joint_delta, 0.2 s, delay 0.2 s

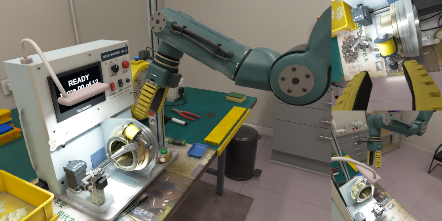R joints 5 -24 44 92 15 -94 -4, 377 -34 1047, 31 23 -92, 8 -97 -21, 52. Torso joints 524. Camera -13 483 1336, 49 -77 -40, -85 -53 -4

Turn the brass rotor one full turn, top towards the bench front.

R502808433197535434517448
